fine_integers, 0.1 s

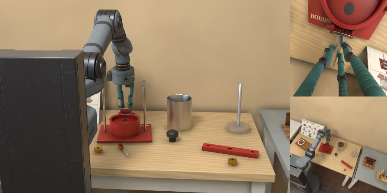R 693 -100 75, 10 1 -100, -90 43 -8, 32. Base. Camera -1083 -377 723, 95 10 -31, 10 -100 -1
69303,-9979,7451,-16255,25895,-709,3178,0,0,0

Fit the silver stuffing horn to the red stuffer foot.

69315,-9980,6975,-16247,25897,-714,2422,0,-6,-2
